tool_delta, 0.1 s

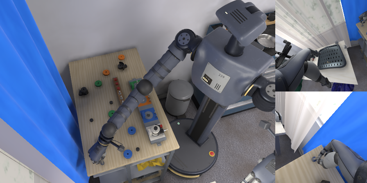R -199 1147 352, 0 100 0, -68 0 -73, 0, tips 15 36 125, 16 55 126, 6 43 74, -10 40 66, -22 39 60. L 405 799 189, 0 100 0, 75 0 66, 96, tips 15 12 123, 21 -106 124, 4 -106 125, -13 -107 122, -28 -104 102. Base. Camera 1199, 0 82 57, 100 0 0

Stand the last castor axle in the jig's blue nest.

R501497494500500499501t501506498i501494498m500500497r500500498l501500498 L500500500 B500500500
